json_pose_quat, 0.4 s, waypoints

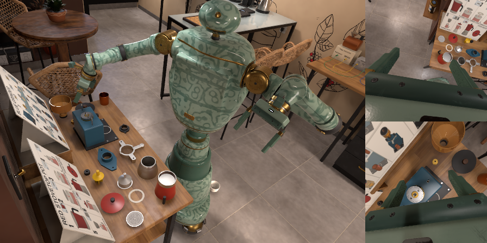R 391 -504 230, 24 -34 -91, -81 -58 1, 92. L 378 343 464, 62 -22 -75, -29 -96 4, 110. Base. Camera 1052 425 1005, -69 -35 -63, -54 83 14
{"right": {"position": [0.391, -0.504, 0.230], "rotation": [0.101, 0.869, -0.447, 0.188], "gripper": 0.092}, "left": {"position": [0.378, 0.343, 0.464], "rotation": [0.072, 0.927, -0.131, 0.345], "gripper": 0.110}, "base": [0.000, 0.000, 0.000]}

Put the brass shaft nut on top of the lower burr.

{"right": {"position": [0.377, -0.556, 0.193], "rotation": [0.071, 0.762, -0.639, 0.074]}, "left": {"position": [0.377, 0.343, 0.464], "rotation": [0.072, 0.927, -0.131, 0.343]}}
